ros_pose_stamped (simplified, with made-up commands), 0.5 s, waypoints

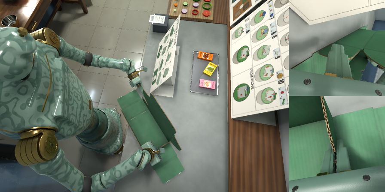R 496 -304 29, 54 18 -82, 33 -94 0, 2. L 472 29 57, 34 -79 -51, 0 -54 84, 0. Base. Camera 438 -349 975, 3 37 -93, 98 -19 -4
right_pose: {position: {x: 0.4955, y: -0.3042, z: 0.0289}, orientation: {x: -0.941, y: -0.160, z: -0.293, w: 0.047}}
right_gripper: {position: 0.0024}
left_pose: {position: {x: 0.4720, y: 0.0285, z: 0.0566}, orientation: {x: 0.864, y: 0.083, z: 0.152, w: 0.473}}
left_gripper: {position: 0.0000}
base: {forward: 0.0000, left: 0.0000, turn_left: 0.000}

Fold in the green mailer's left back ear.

right_pose: {position: {x: 0.4958, y: -0.3047, z: 0.0205}, orientation: {x: -0.941, y: -0.161, z: -0.296, w: 0.046}}
right_gripper: {position: 0.0000}
left_pose: {position: {x: 0.4445, y: 0.0000, z: 0.0381}, orientation: {x: 0.887, y: 0.131, z: 0.121, w: 0.426}}
base: {forward: 0.0000, left: -0.0001, turn_left: 0.000}
